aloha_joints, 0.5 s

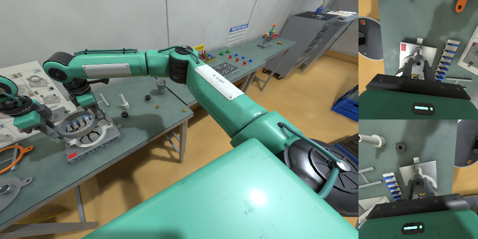R joints 95 2 -89 74 94 -92 -26, 608 106 132, 0 -1 -100, -99 -14 0, 28. L joints 93 50 -86 103 -88 95 151, 584 268 132, 0 1 -100, 99 14 0, 28. Torso joints 576. Base. Camera 125 -34 522, 56 -31 -77, -48 -88 0
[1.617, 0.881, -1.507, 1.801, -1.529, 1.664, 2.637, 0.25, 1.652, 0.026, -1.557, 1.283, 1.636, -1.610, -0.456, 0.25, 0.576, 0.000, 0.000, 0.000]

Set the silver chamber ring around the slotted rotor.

[1.601, 0.882, -1.512, 1.802, -1.538, 1.651, 2.637, 0.01, 1.638, 0.031, -1.564, 1.293, 1.620, -1.596, -0.451, 0.00, 0.576, 0.000, 0.000, 0.000]
